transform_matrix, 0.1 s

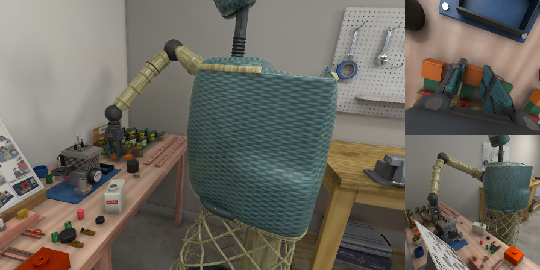R 704 -87 40, 0 2 -100, 98 21 0, 35. Base. Camera -148 750 529, 36 -89 -29, -92 -40 7
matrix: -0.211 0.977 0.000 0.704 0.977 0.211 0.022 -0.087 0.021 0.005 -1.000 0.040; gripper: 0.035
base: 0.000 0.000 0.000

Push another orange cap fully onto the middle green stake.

matrix: -0.204 0.979 0.006 0.708 0.979 0.204 -0.010 -0.103 -0.011 0.003 -1.000 0.040; gripper: 0.020
